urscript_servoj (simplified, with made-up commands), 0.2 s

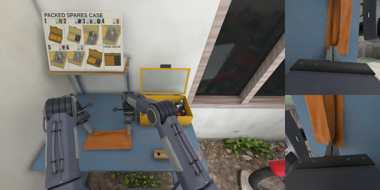R joints -29 79 -7 46 6 93 -60, 467 85 25, -54 0 -84, 84 0 -54, 2. L joints 9 62 -34 57 24 99 -114, 476 330 25, -47 -48 -73, -84 0 54, 2. Torso joints 475. Base. Head 0 41. Camera 58 2 697, 75 0 -66, 0 -100 0
right: servoj([-0.5141, 1.3742, -0.1296, 0.8020, 0.1017, 1.6304, -1.0478])
right: rq_move(250)
left: servoj([0.1624, 1.0810, -0.5941, 0.9930, 0.4103, 1.7279, -1.9973])
left: rq_move(250)
set_torso([0.475])
set_base([0.000, 0.000, 0.0000])
set_head([0.0011, 0.7219])

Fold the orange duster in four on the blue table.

right: servoj([-0.5138, 1.3745, -0.1295, 0.8013, 0.1019, 1.6315, -1.0477])
right: rq_move(255)
left: servoj([0.1638, 1.0824, -0.5934, 0.9889, 0.4102, 1.7301, -1.9964])
left: rq_move(242)
set_base([0.000, 0.000, 0.0001])
